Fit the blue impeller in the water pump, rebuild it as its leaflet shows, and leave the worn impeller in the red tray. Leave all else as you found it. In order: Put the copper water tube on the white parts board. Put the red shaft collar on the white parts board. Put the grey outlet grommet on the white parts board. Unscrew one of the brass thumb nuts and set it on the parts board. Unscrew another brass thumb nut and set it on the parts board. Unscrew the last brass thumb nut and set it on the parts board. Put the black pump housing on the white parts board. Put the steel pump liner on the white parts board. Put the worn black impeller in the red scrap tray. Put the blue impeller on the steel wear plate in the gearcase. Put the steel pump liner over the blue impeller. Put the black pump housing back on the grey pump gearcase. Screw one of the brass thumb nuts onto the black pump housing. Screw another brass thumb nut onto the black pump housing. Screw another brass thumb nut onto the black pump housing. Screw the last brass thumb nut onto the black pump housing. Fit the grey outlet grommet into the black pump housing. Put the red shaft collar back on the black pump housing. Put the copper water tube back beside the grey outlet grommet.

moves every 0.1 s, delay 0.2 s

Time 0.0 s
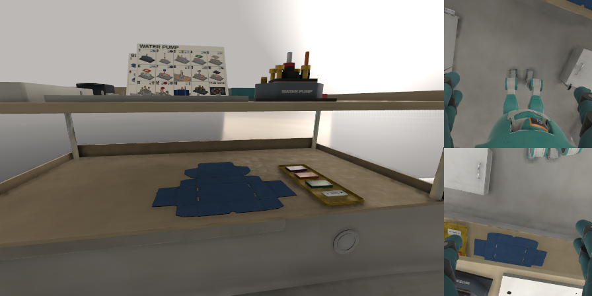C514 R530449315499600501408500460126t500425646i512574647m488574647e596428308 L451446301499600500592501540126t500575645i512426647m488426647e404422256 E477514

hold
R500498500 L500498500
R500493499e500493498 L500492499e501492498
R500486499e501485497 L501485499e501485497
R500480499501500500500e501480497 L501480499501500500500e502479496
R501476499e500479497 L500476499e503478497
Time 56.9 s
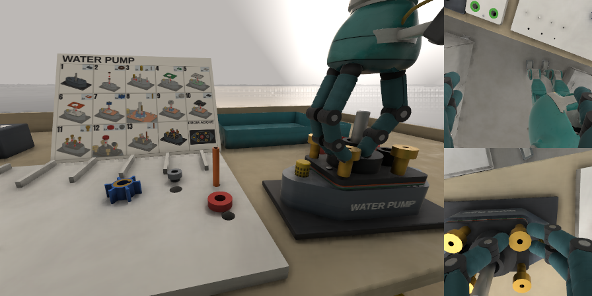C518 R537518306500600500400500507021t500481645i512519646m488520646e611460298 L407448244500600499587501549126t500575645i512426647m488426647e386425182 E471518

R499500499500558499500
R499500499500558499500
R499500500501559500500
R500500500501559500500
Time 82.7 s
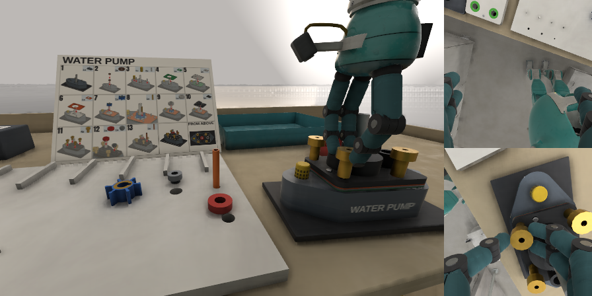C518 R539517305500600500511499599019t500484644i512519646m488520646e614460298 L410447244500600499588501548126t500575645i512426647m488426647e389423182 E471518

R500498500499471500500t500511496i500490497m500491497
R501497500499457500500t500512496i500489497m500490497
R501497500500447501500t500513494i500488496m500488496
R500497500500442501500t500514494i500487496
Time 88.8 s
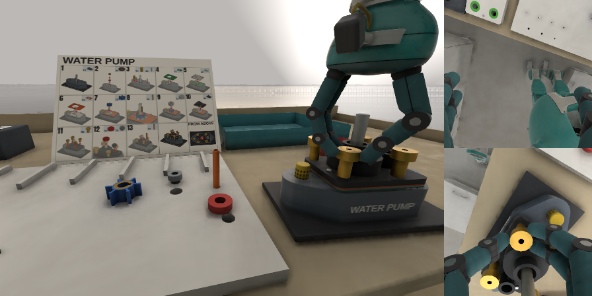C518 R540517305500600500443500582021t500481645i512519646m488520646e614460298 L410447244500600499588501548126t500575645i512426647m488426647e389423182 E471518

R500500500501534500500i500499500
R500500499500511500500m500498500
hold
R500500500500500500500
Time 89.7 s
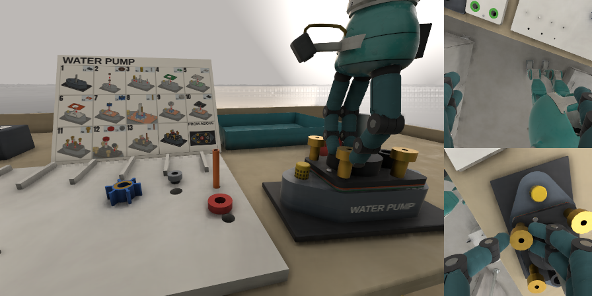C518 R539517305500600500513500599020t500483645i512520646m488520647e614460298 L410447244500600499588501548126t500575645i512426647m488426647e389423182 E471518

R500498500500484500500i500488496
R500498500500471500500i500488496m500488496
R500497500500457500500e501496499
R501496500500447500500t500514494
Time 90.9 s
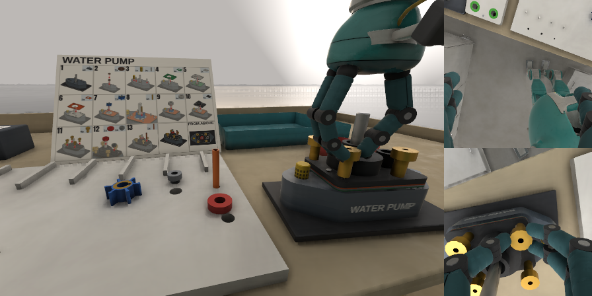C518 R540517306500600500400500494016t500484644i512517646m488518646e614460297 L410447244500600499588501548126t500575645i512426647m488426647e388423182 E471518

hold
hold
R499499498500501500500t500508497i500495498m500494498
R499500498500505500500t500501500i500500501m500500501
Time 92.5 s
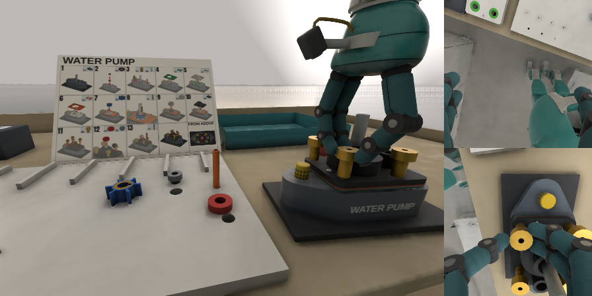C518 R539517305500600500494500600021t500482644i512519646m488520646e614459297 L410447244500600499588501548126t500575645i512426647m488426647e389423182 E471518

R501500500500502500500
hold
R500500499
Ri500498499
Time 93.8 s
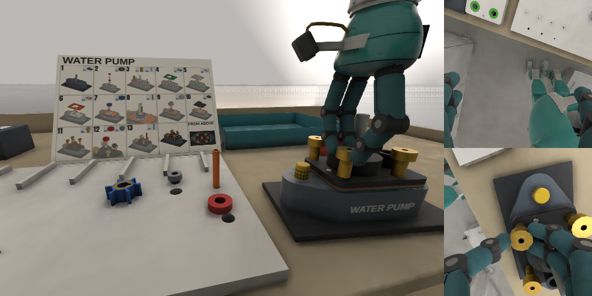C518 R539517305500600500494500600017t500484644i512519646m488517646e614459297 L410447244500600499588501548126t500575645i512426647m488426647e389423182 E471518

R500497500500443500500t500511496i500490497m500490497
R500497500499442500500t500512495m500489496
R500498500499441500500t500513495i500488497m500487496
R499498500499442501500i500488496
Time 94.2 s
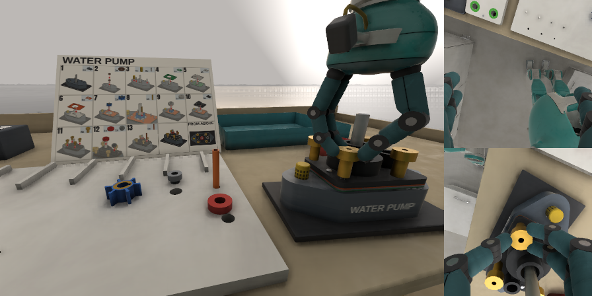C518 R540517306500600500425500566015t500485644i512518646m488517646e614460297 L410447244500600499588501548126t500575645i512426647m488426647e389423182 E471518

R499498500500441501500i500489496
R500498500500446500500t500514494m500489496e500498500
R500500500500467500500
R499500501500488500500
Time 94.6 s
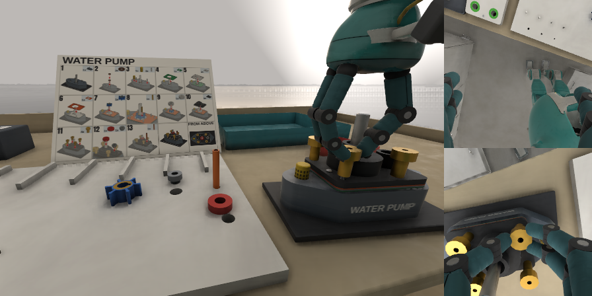C518 R540516306500600500400500493014t500485644i512517646m488516646e614461297 L410447244500600499588501548126t500575645i512426647m488426647e389423182 E471518

Rt500511496i500491497m500491497
R500500500t500509497i500493498m500493498
hold
R500499499m500492497
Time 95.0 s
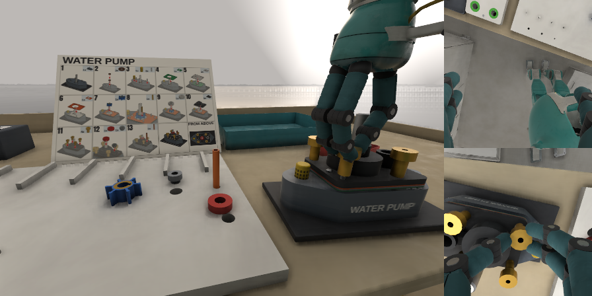C518 R540516306500600500407500464015t500485644i512517646m488516646e614460298 L410447244500600499588501548126t500575645i512426647m488426647e389423182 E471518

R500497499i500493497
R500497500
hold
hold
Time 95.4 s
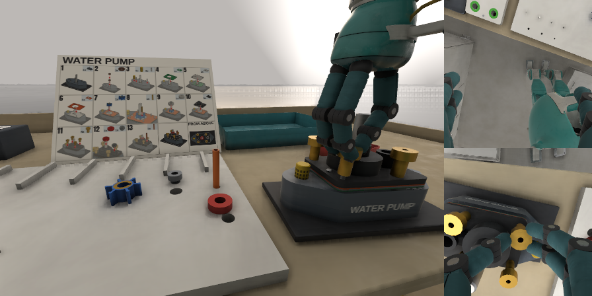C518 R540516306500600500407500464015t500484645i512517646m488516646e614460297 L410447244500600499588501548126t500575645i512426647m488426647e389423182 E471518

R497490498
R492481496500503500500
R484485493500516500500
R478494489500530500500t500511495i500492497m500491496
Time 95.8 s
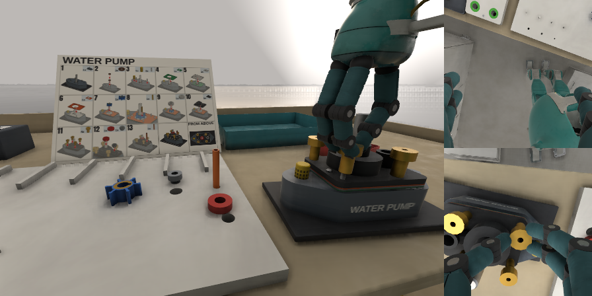C518 R539512305500600500406500465015t500484645i512517646m488516646e613460299 L410447244500600499588501548126t500575645i512426647m488426647e389423182 E471518

R477500488500538500500t500513495i500490497m500490496
R478503489500541500500t500514494i500489496m500489496
R479505489500542500500
R480507489500542500500
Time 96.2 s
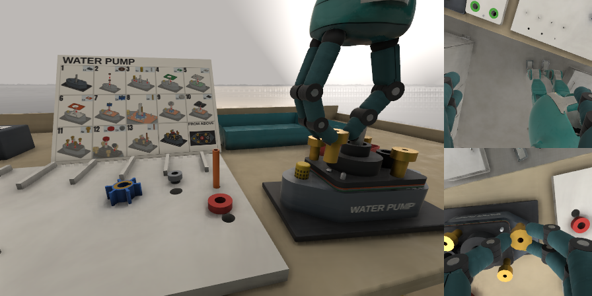C518 R531510302500600500400500502015t500485645i512517646m488516646e605463305 L410447244500600499588501548126t500575645i512426647m488426647e389423182 E471518

R480508489500543500500
R481509490500542500500
R480512490500542500500
R480516489500541501500
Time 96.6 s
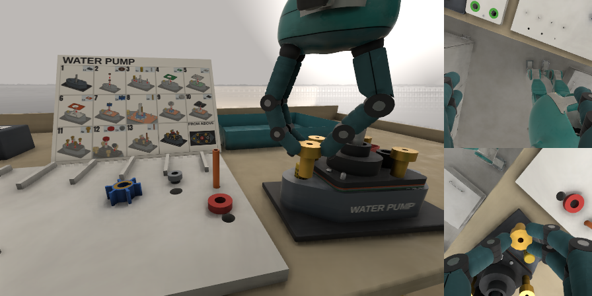C518 R522513297500600500421500562014t500485644i512517646m488516646e594466312 L410447244500600499588501548126t500575645i512426647m488426647e389423182 E471518

R481523489501533501500
R484528491500523500500
R491525495500512500500
R497519498
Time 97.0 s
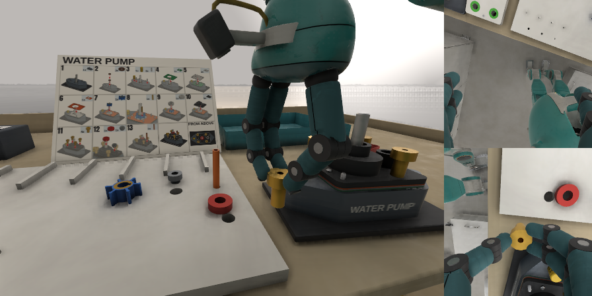C518 R512522291500600500472500596014t500485644i512517646m488516646e582474316 L410447244500600499588501548126t500575645i512426647m488426647e389423182 E471518

R500510499
hold
hold
hold
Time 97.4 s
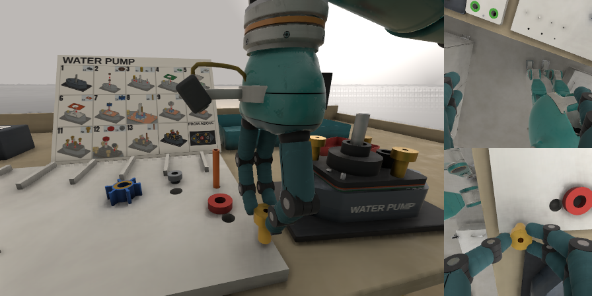C518 R511529291500600500479500598014t500485644i512517646m488516646e581477316 L410447244500600499588501548126t500575645i512426647m488426647e389423182 E471518

R499502501
R499504501500501500500
R500504500
R500503500
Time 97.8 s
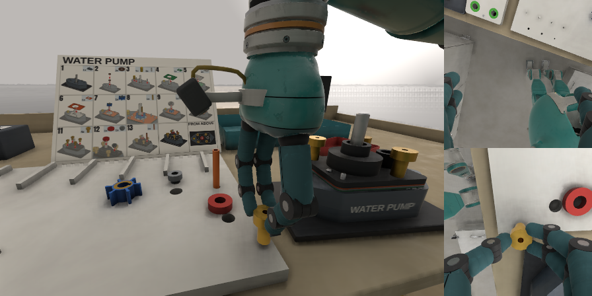C518 R510530291500600500479500598014t500485644i512517646m488516646e581478316 L410447244500600499588501548126t500575645i512426647m488426647e389423182 E471518

hold
hold
Rt500510496i500492497m500491497
Rt500503499i500497499m500497499
R500500500t500499500i500501500m500501500
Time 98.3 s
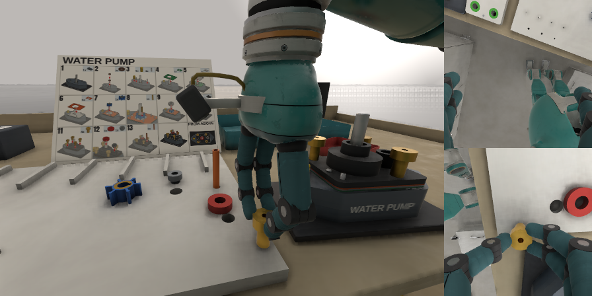C518 R510531291500600500479500598015t500485644i512517646m488516646e581478316 L410447244500600499588501548126t500575645i512426647m488426647e389423182 E471518

Rt500498500i500502500m500502500
Rt500497500i500503500m500503500
Rt500496500i500504500m500504500
Ri500504500
Ri500501500
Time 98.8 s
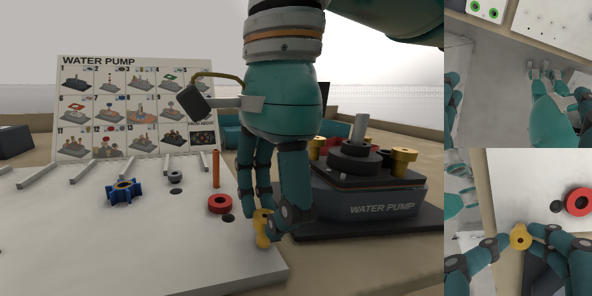C518 R510531291500600500479500598021t500481645i512519646m488519646e581478316 L410447244500600499588501548126t500575645i512426647m488426647e389423182 E471518

Rt500498500i500501500m500502500
Rt500498500
Rt500498500
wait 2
R501489500
R503477502
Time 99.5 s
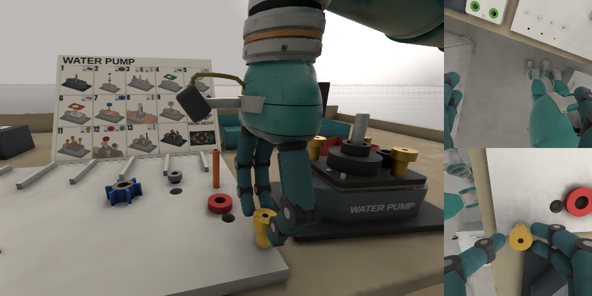C518 R510531291500600500479500598028t500477645i512522646m488523646e581478316 L410447244500600499588501548126t500575645i512426647m488426647e389423182 E471518

R511469509500501500500
R522465516500503500500t500499500
R532463523500507499500
R537465527500511499500
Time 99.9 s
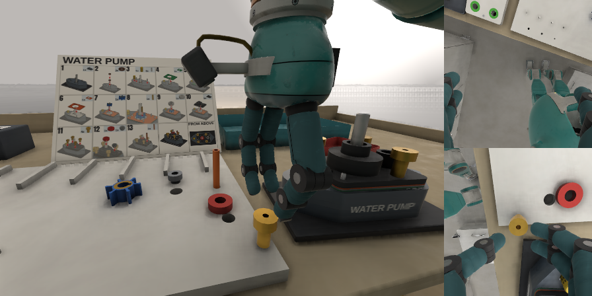C518 R514520293500600500481500598029t500477645i512522646m488523646e588470314 L410447244500600499588500548126t500575645i512426647m488426647e389423182 E471518

R539467529500514500500
R541470530500515500500
R543474531500516499500
R544479532500517499500
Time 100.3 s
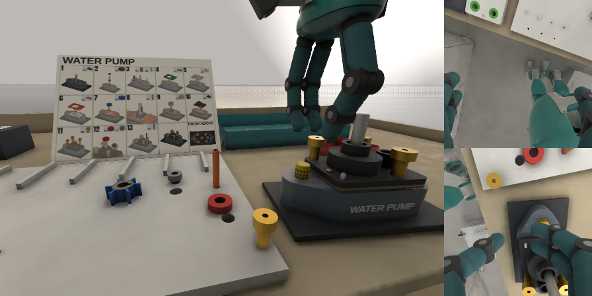C518 R531505306499600500498500600030t500476645i512522646m488523646e607457303 L410447244500600499588500548126t500575645i512426647m488426647e389423182 E471518

R545489533500517499500
R543502531500515499500
R531518522500509500500
R517529513501504500500
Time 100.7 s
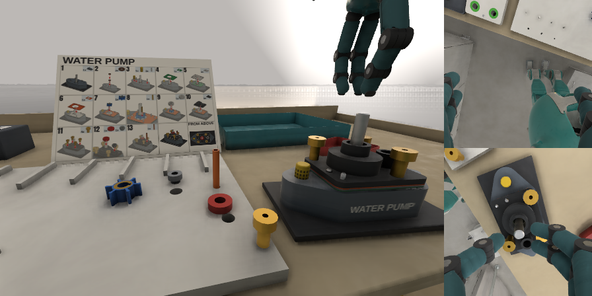C518 R550498320500600500524500597030t500476645i512522646m488523646e619449289 L410447244500600499588500548126t500575645i512426647m488426647e389423182 E471518

R507528506
R502519501
R500510499
R500503500500500500500
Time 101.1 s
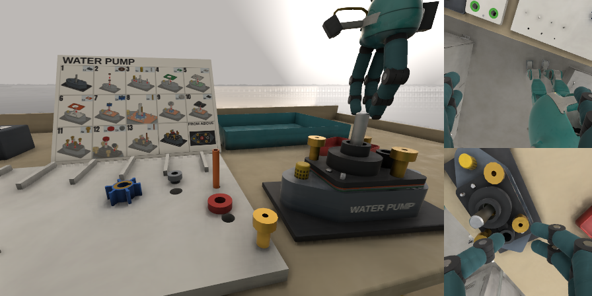C518 R557507325500600500530500595030t500476645i512522646m488523646e621449286 L410447244500600499588501548126t500575645i512426647m488426647e389423182 E471518

R499500500
hold
R500501500
R500506500
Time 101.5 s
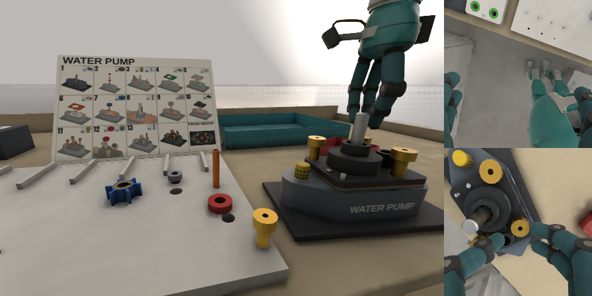C518 R557510325500600500530500595030t500476645i512522646m488523646e621449286 L410447244500600499588501548126t500575645i512426647m488426647e389423182 E471518

R500511499
R499512499
R499511500
R500510500
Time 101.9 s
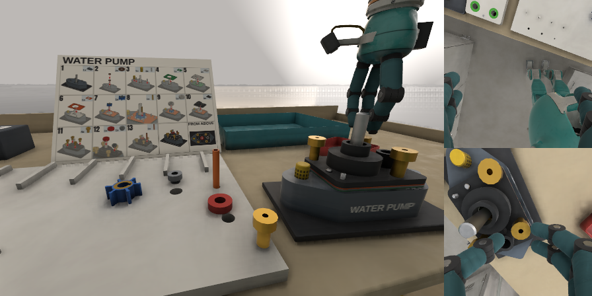C518 R557513325500600500530500596030t500476645i512522646m488523646e621450287 L410447244500600499588501548126t500575645i512426647m488426647e389423182 E471518

R501509500
hold
R500502500
hold
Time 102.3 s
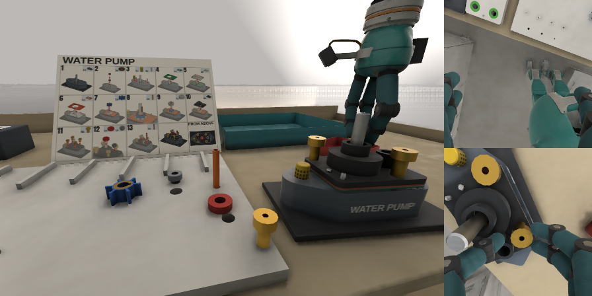C518 R557517325500600500530500595030t500476645i512522646m488523646e621451287 L410447244500600499588501548126t500575645i512426647m488426647e389423182 E471518

R500500500
Rt500503500i500497500m500496500
R500500500500499500500i500496500m500495500
R500500500500498500500t500503500
R500500500500497500500t500503501i500496501m500499500
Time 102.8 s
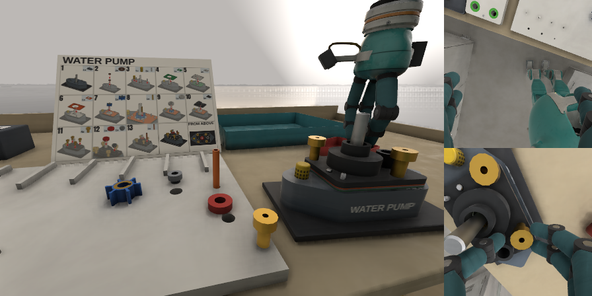C518 R557517325500600500529500596027t500477645i512521646m488521647e621451287 L410447244500600499588501548126t500575645i512426647m488426647e389423182 E471518

R500500500500495500500t500503501i500496501m500501500
R500500500500484500500t500504500i500501500
R500500499499472500500t500501499i500498499m500497499
R501500499499462500500t500506497i500494497m500492498
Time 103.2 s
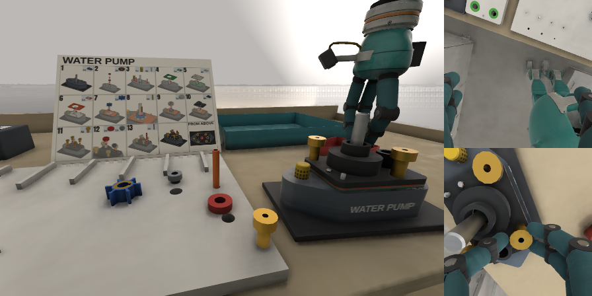C518 R557517325500600500521500598021t500481646i512518647m488520647e621451287 L410447244500600499588501548126t500575645i512426647m488426647e389423182 E471518

R501500500500456500500t500511495i500489496m500488496
R500500500500454501500t500514494i500486495m500486495
R500499500499454501500m500488496
R500499500499454500500m500488496
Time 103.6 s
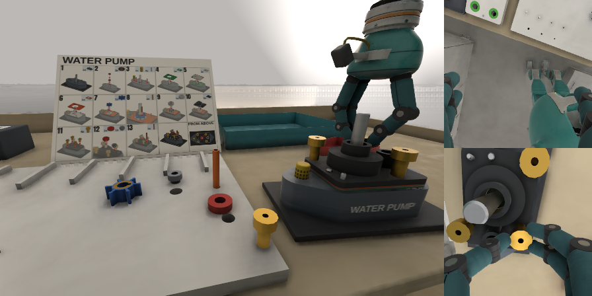C518 R558517325500600500463500593017t500483644i512517646m488518646e622451287 L410447244500600499588501548126t500575645i512426647m488426647e389423182 E471518

R500499500500453500500t500514494
R500499500500453501500i500489496
R500499500500453501500
R499499501500453500500e499499501
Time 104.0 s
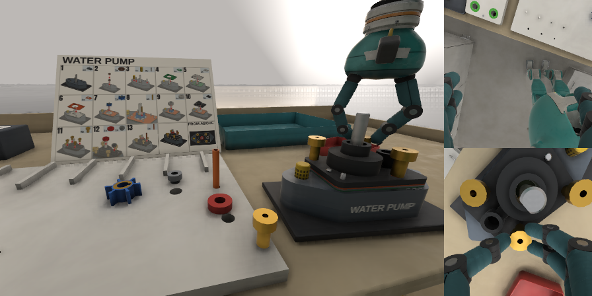C518 R558517325500600500408500538016t500483644i512516646m488517646e622451287 L410447244500600499588501548126t500575645i512426647m488426647e389423182 E471518

R499500501500457500500
R499500500500473500500
R499499500500491500500
hold
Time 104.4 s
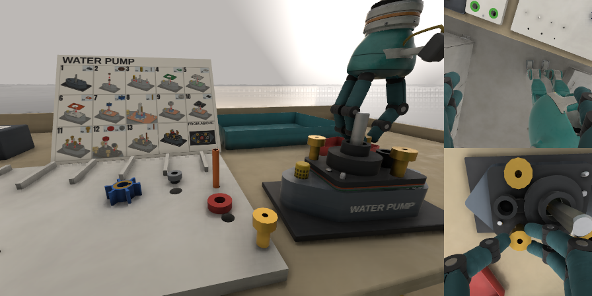C518 R558517326500600500402500481016t500483644i512516646m488517646e622450287 L410447244500600499588501548126t500575645i512426647m488426647e388423182 E471518

hold
R499500499500501500500t500508497i500495498m500494498
R499500499500504500500t500501500i500499500m500499500
R499499499500517500500t500499500i500502500m500502500
R499500499500531500500t500499500
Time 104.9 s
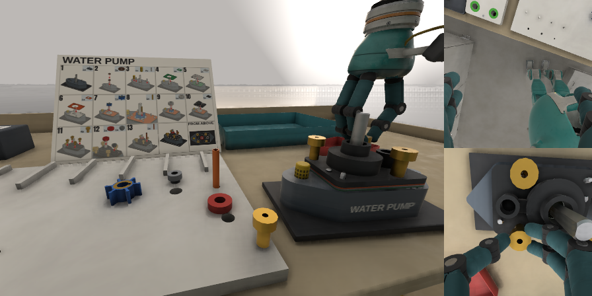C518 R558517326500600500402500480017t500482644i512516646m488517646e622450287 L410447244500600499588501548126t500575645i512426647m488426647e389423182 E471518

R499500499500540500500
R500500499500545500500
R500500500500547499500
R500500500500546499500
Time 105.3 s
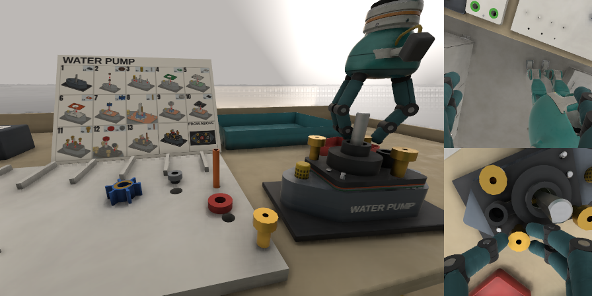C518 R558517325500600500404500529021t500480645i512517646m488519646e622450287 L410447244500600499588501548126t500575645i512426647m488426647e389423182 E471518

R500500500501546500500
R500500499501547500500
R499500499500547500500
R499500500500547500500
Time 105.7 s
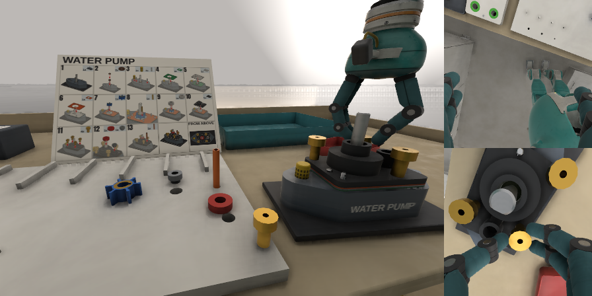C518 R558517325500600500446500584021t500481645i512517646m488520646e622451287 L410447244500600499588501548126t500575645i512426647m488426647e389423182 E471518

R500500500500546499500m500498500
R500500499500543499500
R500500499501527500500m500497499
hold
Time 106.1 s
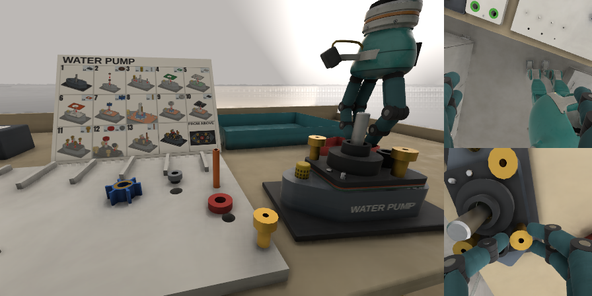C518 R557517325500600500514500599021t500481645i512518646m488520646e621451287 L410447244500600499588501548126t500575645i512426647m488426647e389423182 E471518

R500500500500501500500
hold
Rt500502501i500501501m500500501
R500500499500499500500t500501500i500499500m500499500
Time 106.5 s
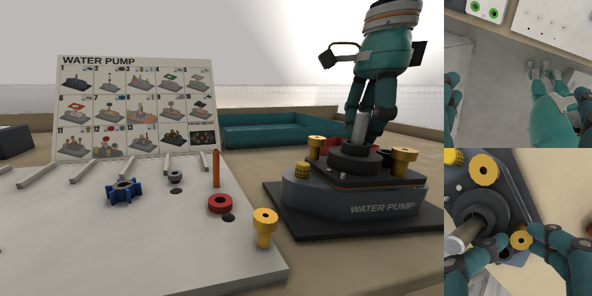C518 R557517325500600500530500595021t500481645i512518646m488519646e621451287 L410447244500600499588501548126t500575645i512426647m488426647e389423182 E471518

R501500499500498500500t500506498i500495498m500495498
R501500500500497500500t500511495i500490496m500490496
R500500500500494500500t500513494i500487496m500488496
R500499499500484500500
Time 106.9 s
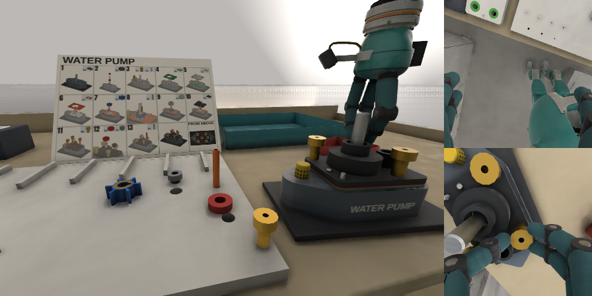C518 R557517325500600500527500596016t500484644i512518646m488518646e622451287 L410447244500600499588501548126t500575645i512426647m488426647e389423182 E471518

R500499499500472500500t500507498i500492498m500493499
R501499499499462500500t500508497i500491497m500492498
R501499499499456500500t500510496i500490496m500491497
R500500500499454501500t500512495i500489496m500489496e500496499
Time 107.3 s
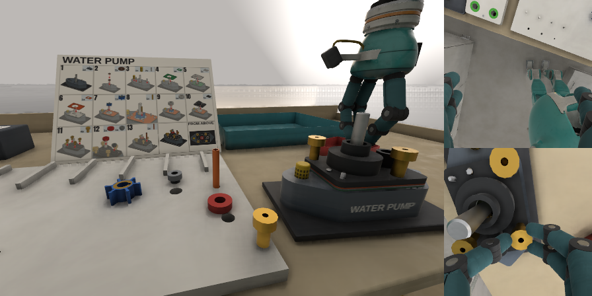C518 R557517325500600500497500600015t500485644i512517646m488517646e622451287 L410447244500600499588501548126t500575645i512426647m488426647e389423182 E471518

R500500500499454501500i500488496
R500499500500453500500
R500500500500453500500
R499500500499453501500
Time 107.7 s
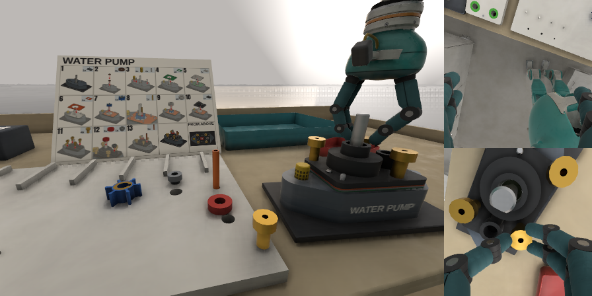C518 R558518325500600500427500568015t500485644i512516646m488517646e621450287 L410447244500600499588501548126t500575645i512426647m488426647e389423182 E471518

R499500500499454501500
R499500499500453500500
R499500499500456500500
R499500499499473500500
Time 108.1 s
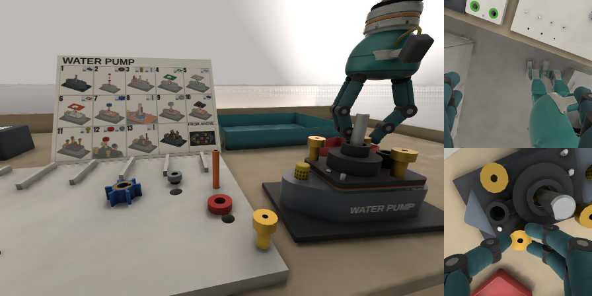C518 R558518326500600500401500513015t500484644i512516646m488516646e622450287 L410447244500600499588501548126t500575645i512426647m488426647e389423182 E471518

R499500499499491500500
hold
hold
R500500500500500500500
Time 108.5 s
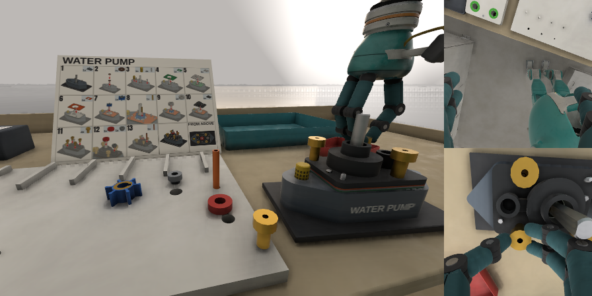C518 R558518326500600500402500479015t500484644i512515646m488516646e621451287 L410447244500600499588501548126t500575645i512426647m488426647e389423182 E471518

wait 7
R499500499500501500500t500510496i500493498m500493498
R499500498500504500500t500503499i500498499m500498499
R499500498500517500500t500499500i500501500m500501500
R499500498500531500500t500498500i500502500m500502500
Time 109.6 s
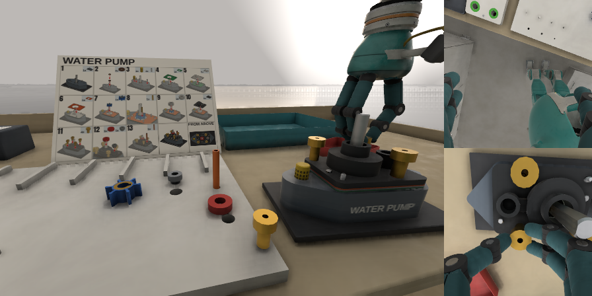C518 R558518326500600500402500481015t500484644i512515646m488516646e621451287 L410447244500600499588501548126t500575645i512426647m488426647e389423182 E471518

R499500498500540500500i500502500
R500500499501545500500
R500500500501546499500
R500500499500546499500
